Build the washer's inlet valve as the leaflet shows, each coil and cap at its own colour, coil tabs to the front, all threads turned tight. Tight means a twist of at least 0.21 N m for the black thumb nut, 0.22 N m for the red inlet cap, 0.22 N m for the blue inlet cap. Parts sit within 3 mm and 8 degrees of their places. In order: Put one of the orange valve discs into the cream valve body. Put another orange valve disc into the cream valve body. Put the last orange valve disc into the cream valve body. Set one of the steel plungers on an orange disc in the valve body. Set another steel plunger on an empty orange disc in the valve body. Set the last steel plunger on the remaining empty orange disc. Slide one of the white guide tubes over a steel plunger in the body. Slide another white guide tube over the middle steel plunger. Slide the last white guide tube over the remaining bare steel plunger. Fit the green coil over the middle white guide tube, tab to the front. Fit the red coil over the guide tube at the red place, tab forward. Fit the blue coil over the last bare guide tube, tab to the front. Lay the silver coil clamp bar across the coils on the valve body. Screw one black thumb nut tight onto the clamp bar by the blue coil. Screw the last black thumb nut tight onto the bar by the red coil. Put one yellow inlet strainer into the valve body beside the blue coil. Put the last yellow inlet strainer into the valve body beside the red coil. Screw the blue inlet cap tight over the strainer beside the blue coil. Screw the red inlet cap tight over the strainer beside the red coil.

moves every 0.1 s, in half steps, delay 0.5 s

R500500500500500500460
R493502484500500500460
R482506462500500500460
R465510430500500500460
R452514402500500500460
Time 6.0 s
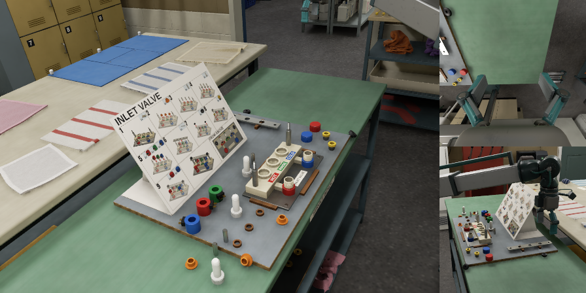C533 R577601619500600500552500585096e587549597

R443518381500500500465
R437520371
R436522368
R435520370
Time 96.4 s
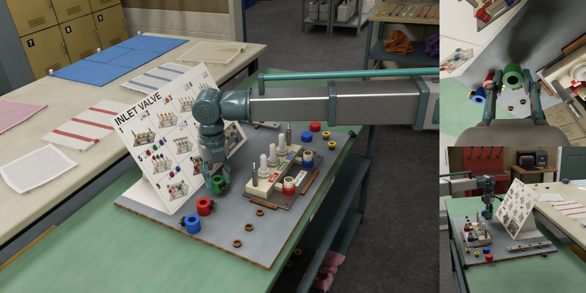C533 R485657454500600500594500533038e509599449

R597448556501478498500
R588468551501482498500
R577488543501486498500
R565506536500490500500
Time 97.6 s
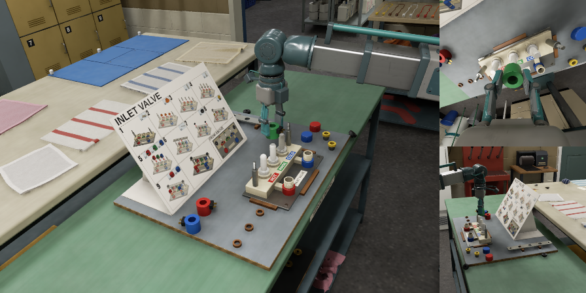C533 R524634476499600500579501561038e547580467

hold
hold
R500502500500502500500
R499502502
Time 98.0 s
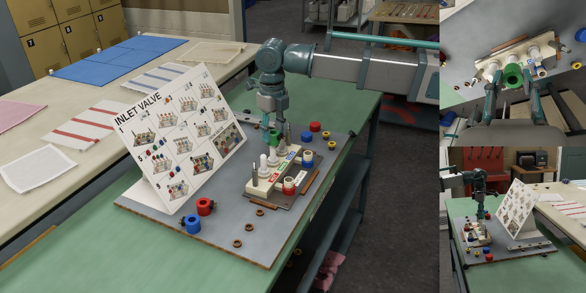C533 R524639476500600500579500561038e548584467

R499504502
R499506502
R500514500
R500526500
R500546500
R500560500
R500562500
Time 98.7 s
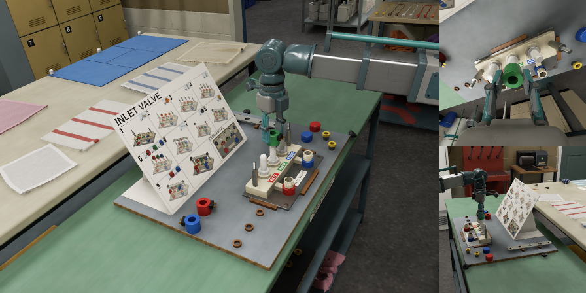C533 R524640476500600500580500560038e547585467

R500550500
R500530500
R500514500
hold
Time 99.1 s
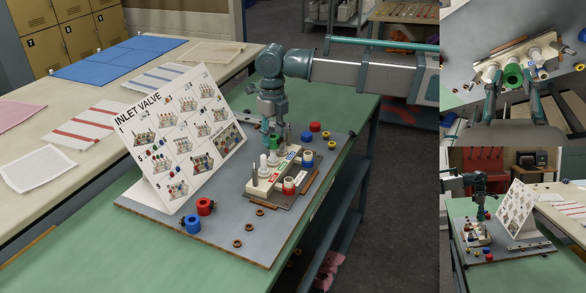C533 R524643476500600500580500560038e547588467

hold
hold
R500500500500500500510
R500500500500500500507
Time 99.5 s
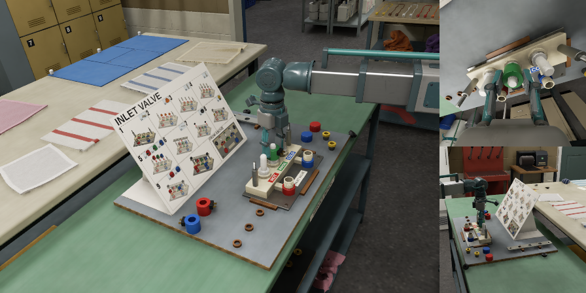C533 R524652476500600500580500560038e547595467

hold
hold
hold
hold
R500476500
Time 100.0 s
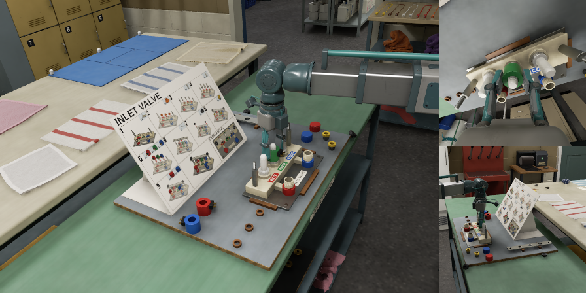C533 R524653476500600500580500560038e547596467

R498452499500498500500
R494426494500494500500
R486418488500488500506
R466430474500480500500
R445452458500474500500
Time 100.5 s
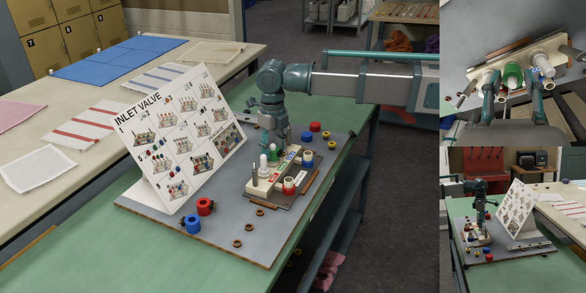C533 R524653476500600500580500560045e547596467

R420476442500468500500
R403494428500466500500
R392510422500462500500
R390522418500462500500
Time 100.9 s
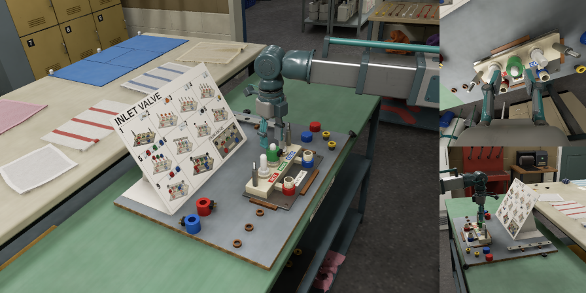C533 R523641475500600500577500564045e547588467

R390530418498462499500
R391532416498462499500
R392532419500462500500
R393532420500464500500
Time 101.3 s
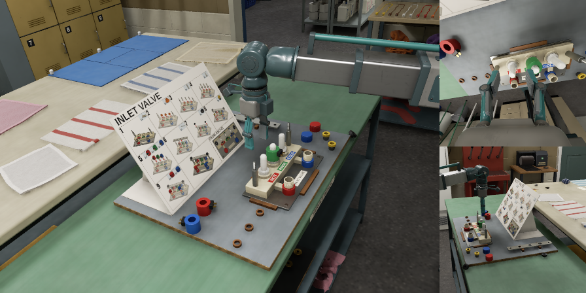C533 R510637466500600500565500576051e536583460

R405534429499470502500
R418534438499476502500
R442544456499484502500
R463552472
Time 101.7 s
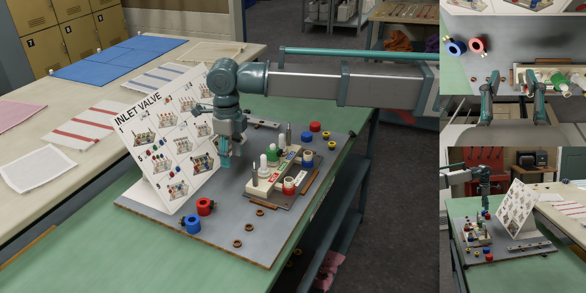C533 R492642453500600500547500588051e519586450

R483554486
R492542493
R498526499
hold
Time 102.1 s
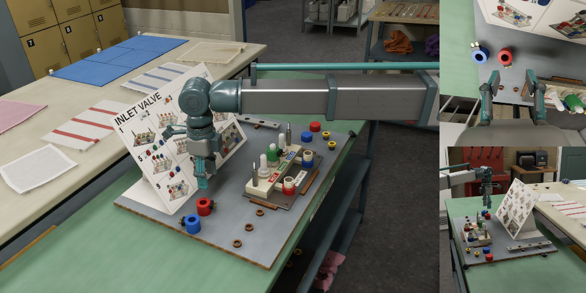C533 R478647442500600500533500594051e503590439

hold
hold
hold
R500526500
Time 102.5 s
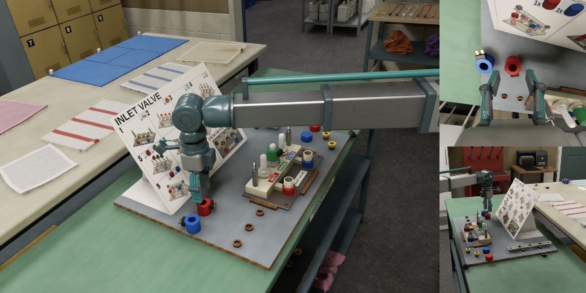C533 R473655439500600500529500596051e498598436

R500548500
R500558500
R500548500
R502532501
R500518500500500500482
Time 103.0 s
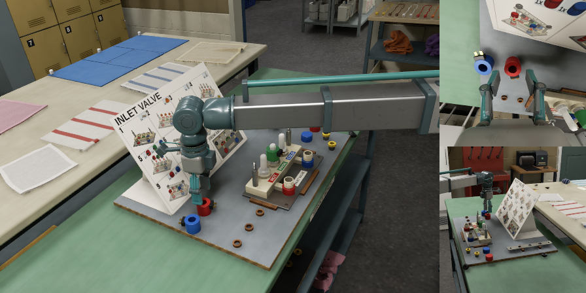C533 R473656439500600500529500596051e498599436

R500510500
R500506500
hold
hold
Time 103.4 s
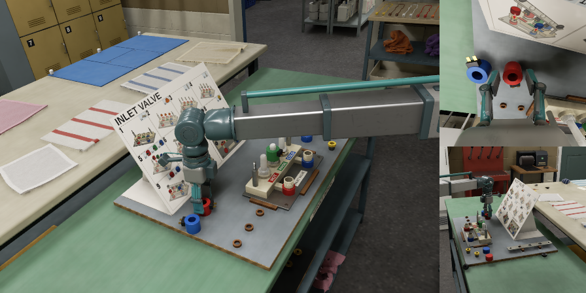C533 R473665439500600500529500596051e498606436

R500502500
hold
R500502500500500500493
R500502500500500500504
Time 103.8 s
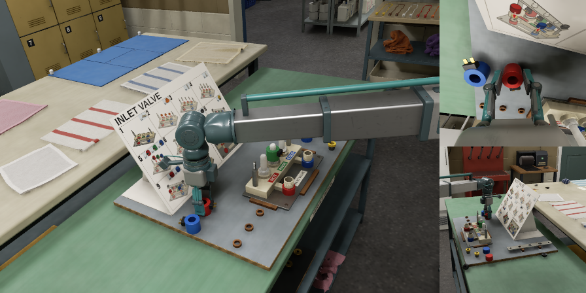C533 R473666439500600500529500596038e498608436

hold
hold
hold
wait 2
R502478501
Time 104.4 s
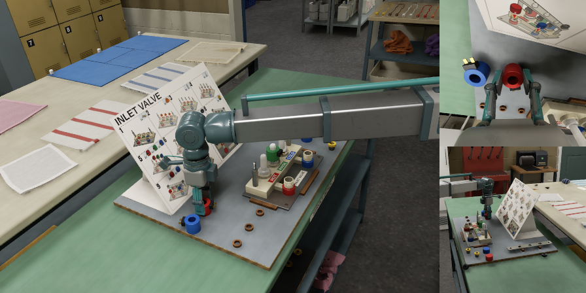C533 R473666439500600500529500596038e498608436

R509450505500502500500
R528422516500510500500
R551408528500516500500
R572404543500524500500
R586402550500528500500
R595402555500532500500
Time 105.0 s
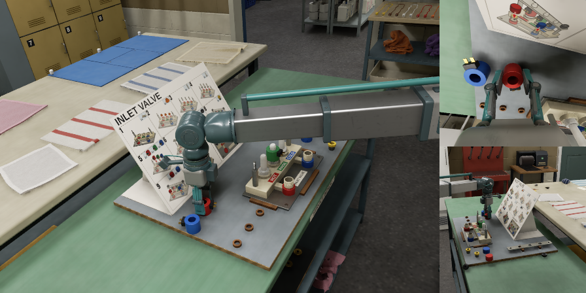C533 R473665439500600500529500596038e498608436

R599402557501532498500
R597412556501532498500
R597424556501530498500
R595448555500528500500
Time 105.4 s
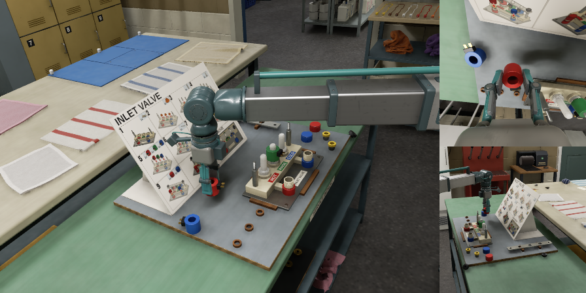C533 R482651444500600500538500592038e505596440

R592470553500526500500
R581496547500520500500
R567514540500514500500
R543534526
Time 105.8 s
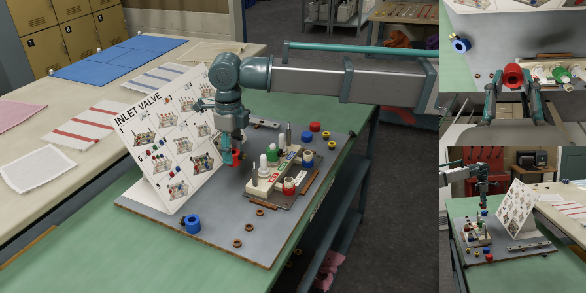C533 R497635453500600500554500584037e520582447

R522546514501504498500
R507546504
R502536501
R500520500
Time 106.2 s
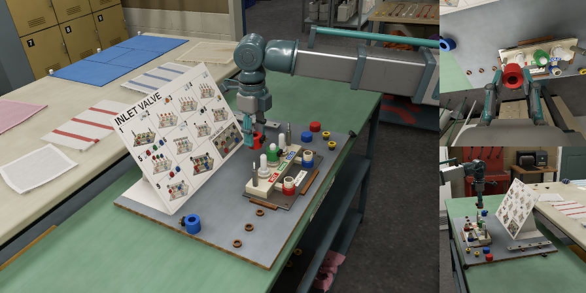C533 R512631461500600500565500576037e535577454

hold
hold
hold
hold
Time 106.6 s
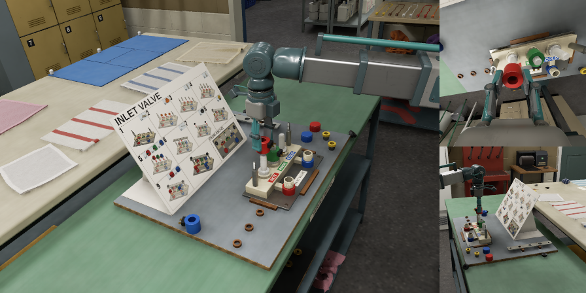C533 R516637464500600500567500574037e540582457

R500502500500506500500
R500502500500510500500
R500504500500510500500
R500504500
R500514500
R501526498
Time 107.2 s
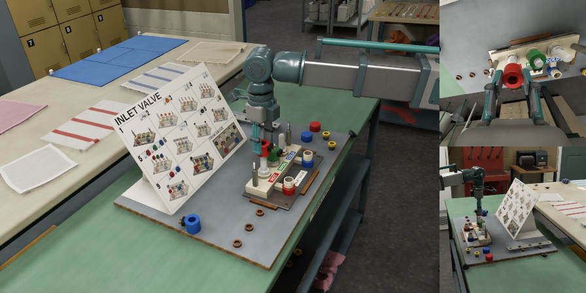C533 R516639464500600500567500574037e540584457

R501546498
R500562500
R500562500
R500550500
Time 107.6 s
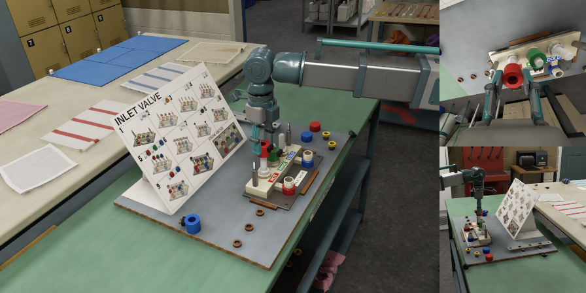C533 R516640464500600500570500571037e540585457

R500530500
hold
R500504500
hold
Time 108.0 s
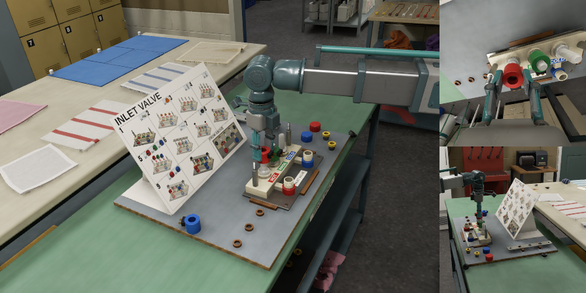C533 R516646464500600500571500571037e540590457

hold
R500500500500500500510
R500500500500500500507
hold
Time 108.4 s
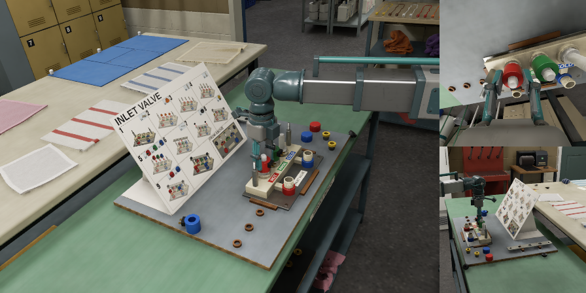C533 R516653464500600500571500571037e540596457

hold
hold
hold
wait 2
R500476500
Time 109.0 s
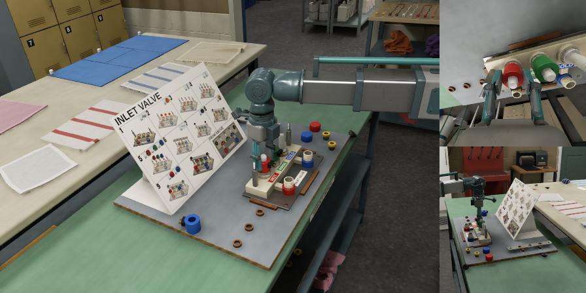C533 R516653464500600500571500571044e540596457

R500448500
R496418495500494500500
R489404491500490500506
R471416477500484500500
R454438463500482500500
R430466441500478500500
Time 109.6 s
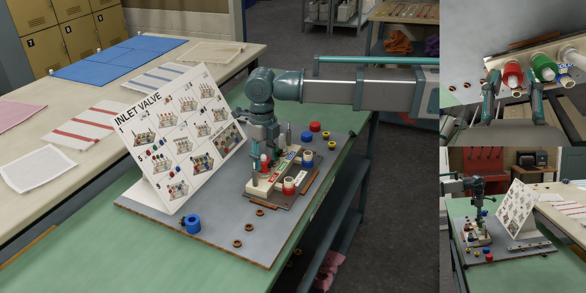C533 R516651464500600500571500571045e540596457

R409486424500476500500
R396508415500474500500
R391524412500474500500
R394536411500472500500
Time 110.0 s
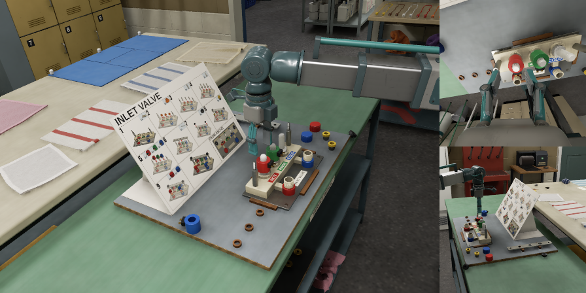C533 R514637462500600500566500575051e538584456

R394540411497472501500
R394542411497472501500
R396542415499474502500
R404542421500478500500
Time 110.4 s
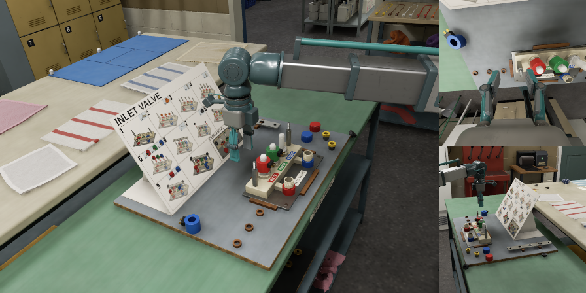C533 R499635450500600501556499583050e526580447

R416544428500482500500
R439550450
R459558466499494502500
R481556485
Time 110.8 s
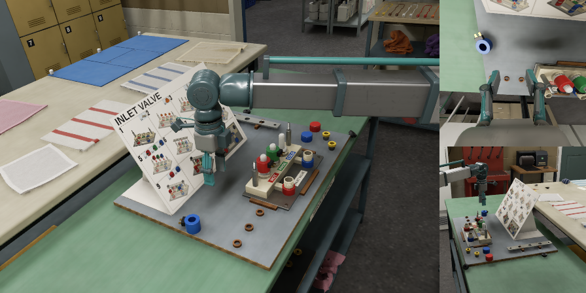C533 R482641436500600500542500591050e509585435

R492544493
R499528497
hold
hold
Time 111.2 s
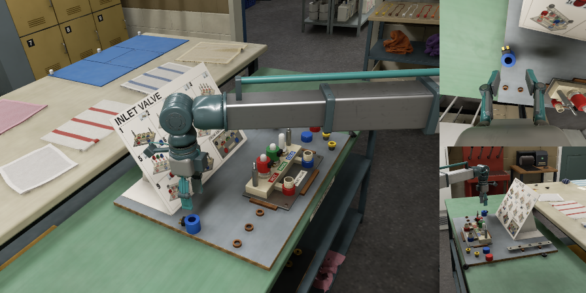C533 R469649425501600500533500594050e494591424

R500500500
hold
hold
R498524499
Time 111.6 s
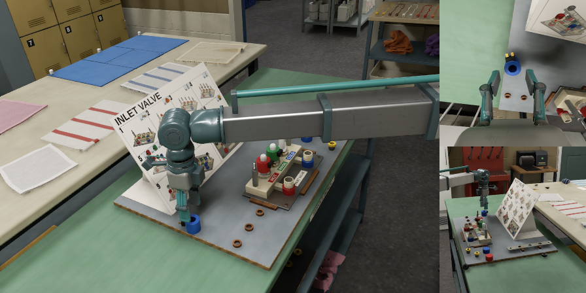C533 R467656423500600500533500595050e492598423

R498548499
R498558499
R497550501
R500532500
R500518500500500500482
R500510500
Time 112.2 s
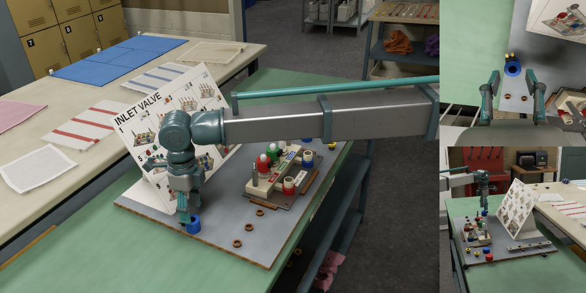C533 R467658423500600500533500595050e492599423

R500506500
hold
hold
hold
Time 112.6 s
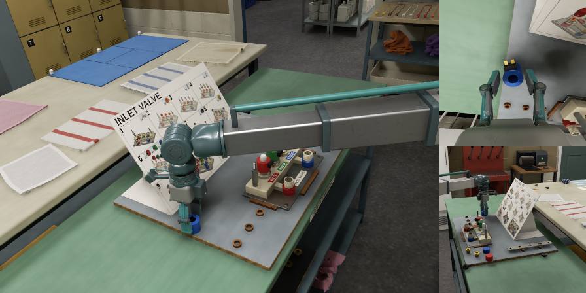C533 R467666423500600500533500595050e492607423

R500502500500500500493
R500502500500500500504
hold
hold
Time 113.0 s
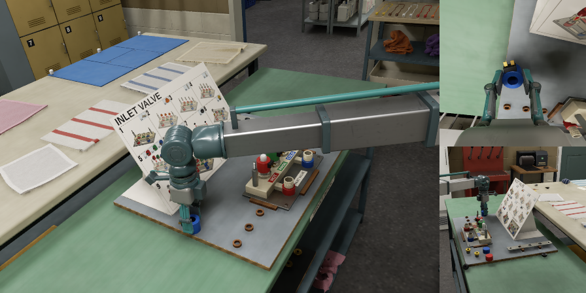C533 R467666423500600500533500595038e492608423

R502480501500498500500
R506456506500494500500
R519434520500482500500
R537426537500464500500
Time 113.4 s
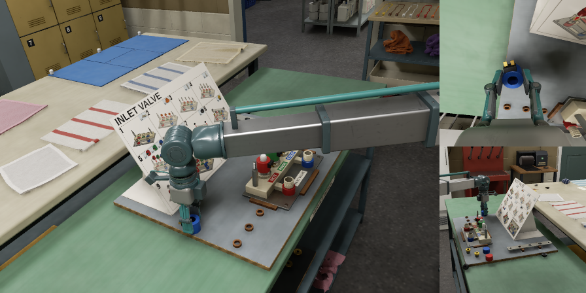C533 R467666423500600500533500595038e492608423

R558426560500434500500
R573428575500408500500
R583428585500390500500
R587430587500380500500
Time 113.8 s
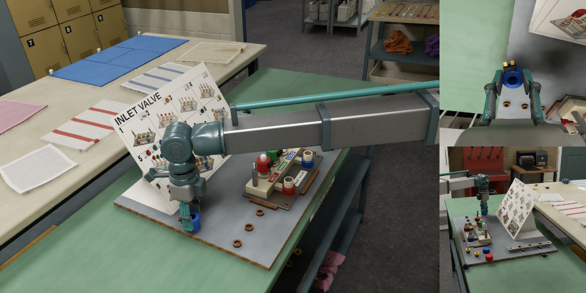C533 R467663424500600500531500595038e492606423

R587430587501376498500
R588432588501376498500
R588436588501374498500
R591444592500374500500
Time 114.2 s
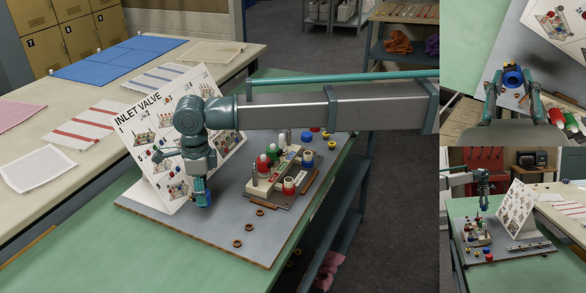C533 R476651433500600500494500600038e500595430

R593458595500374500500
R597472597500374500500
R599482598502374501500
R599488598502376501500
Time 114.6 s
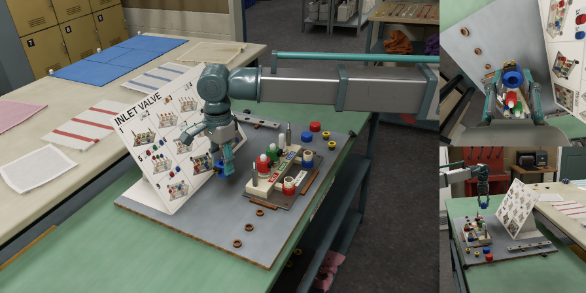C533 R491639447500600500432500573038e513585442

R595490596502380501500
R591490592501388498500
R581490581501406498500
R572494572501426498500
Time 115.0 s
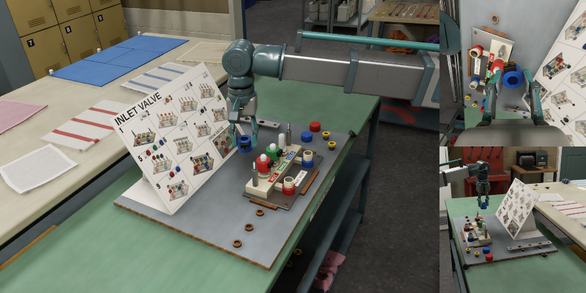C533 R506633463500600499401500512038e528579455

R559504558500448500500
R547518547500466500500
R529534530500482500500
R515544515
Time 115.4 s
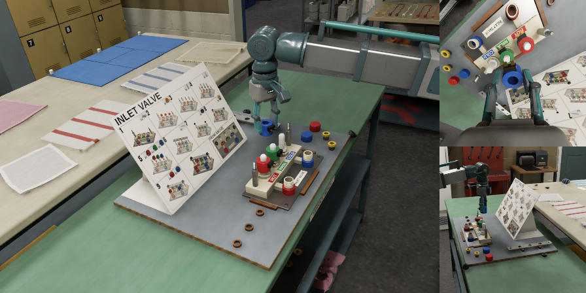C533 R521631478500600500414500448038e543578468

R504542505
R500534500
hold
hold
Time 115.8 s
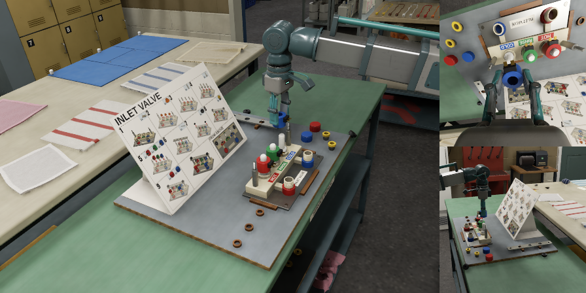C533 R531632488500600499433499426038e553578477

hold
hold
R501502498
R501504498
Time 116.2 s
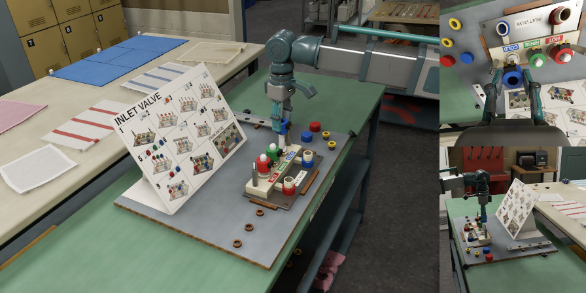C533 R532639489500600500435500424038e554584478

R501514498
R500526500
R500548500
R500562500
R500564500
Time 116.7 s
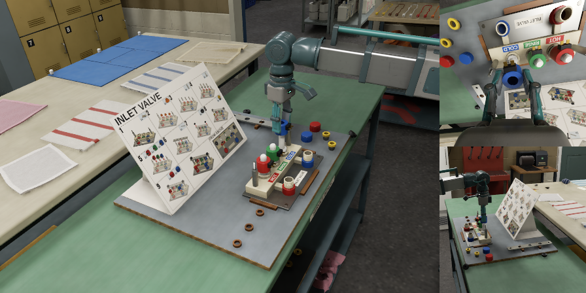C533 R532639489500600500435500424038e554585478

R500552500
R500532500
hold
hold
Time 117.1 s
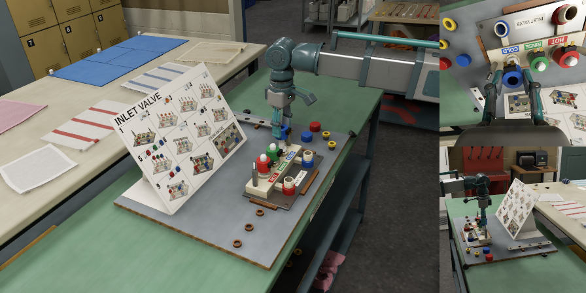C533 R532644489500600500435500424038e554588478

hold
R500500500
hold
R500500500500498500510
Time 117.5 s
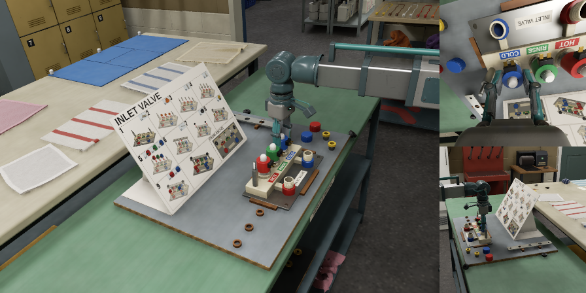C533 R532653489500600500435500424038e554596478

R500500500500498500507
hold
hold
hold
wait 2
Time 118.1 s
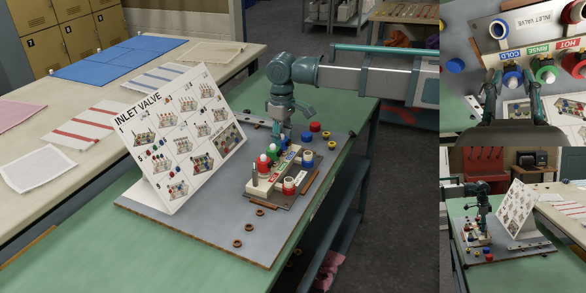C533 R532653489500600500435500424041e555596478

hold
R500474500500504500500
R499446502500512500500
R499414506500534500500
R496404516500562500500
R489416535500590500500
R480440557500610500500
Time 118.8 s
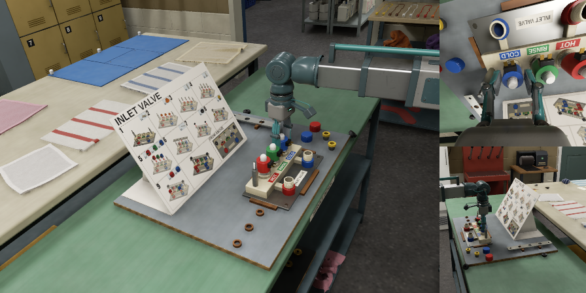C533 R532653489500600500435500424045e555596478

R471470585500626500500
R463492603500638500500
R460510613500644500500
R460522617500648500500
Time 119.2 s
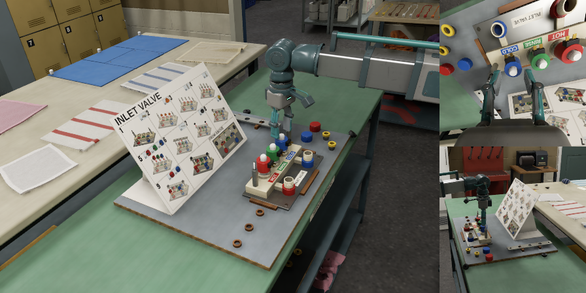C533 R532642490500600500424500435045e554587479

R459528619500648500500
R459532619500650500500
R459532619500648500500
R458532616501648498500
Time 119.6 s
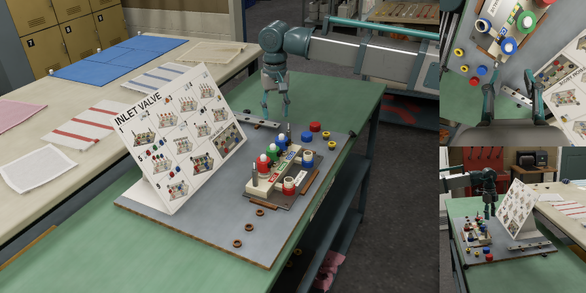C533 R528634501500600500400500495045e550580489

R460530617501648498500
R459532615500646500500
R463532612500630500500
R464534601500606500500
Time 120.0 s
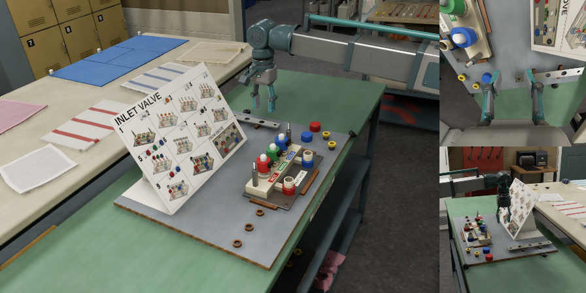C533 R521638520500600500429500571045e542584507

R474544579500572500500
R482556554502540501500
R492556527502518501500
R496546511
